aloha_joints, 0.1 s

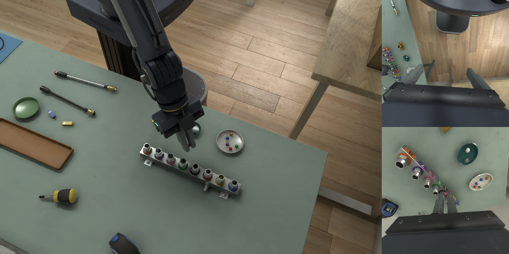R joints 17 32 -16 100 -10 16 -4, 511 -441 84, 39 -11 -91, 33 94 2, 8. L joints -52 32 -4 79 -11 84 51, 370 -76 334, 0 0 -100, 0 100 0, 110. Torso joints 523. Camera 724 -766 808, -28 44 -85, 83 56 2
[-0.909, 0.565, -0.077, 1.383, -0.192, 1.462, 0.884, 1.00, 0.290, 0.556, -0.276, 1.739, -0.168, 0.284, -0.069, 0.07, 0.523]

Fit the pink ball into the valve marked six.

[-0.908, 0.564, -0.077, 1.383, -0.192, 1.462, 0.884, 1.00, 0.295, 0.559, -0.337, 1.708, -0.157, 0.350, -0.018, 0.05, 0.523]
